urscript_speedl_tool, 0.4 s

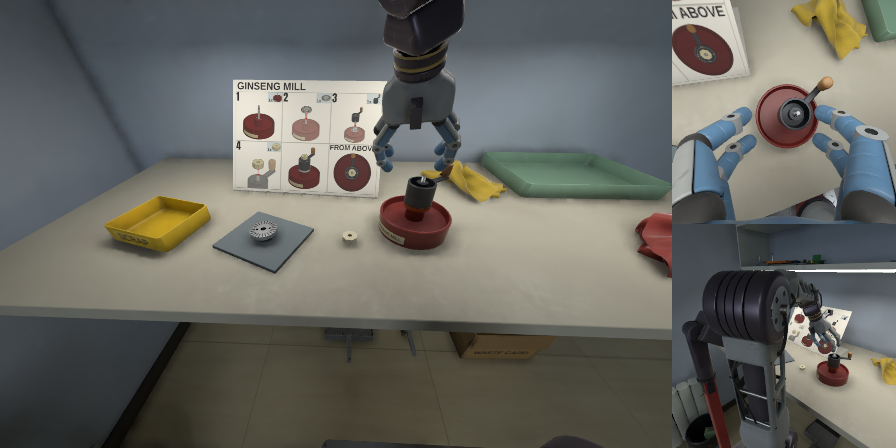R 139 144 395, 25 88 40, 95 -14 -28, 70, tips 18 -43 146, 18 42 146, -18 42 147, -18 -43 146. Camera 317, 0 60 80, 100 0 0

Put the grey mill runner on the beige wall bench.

speedl(in_tool([0.034, 0.050, 0.027, -0.01, 0.11, 0.61]), a=5)
rq_move(114)
set_thumb([0.000, 0.000, 0.000])
set_index([0.000, 0.000, 0.000])
set_middle([0.000, 0.000, 0.000])
set_ring([0.000, 0.000, 0.000])
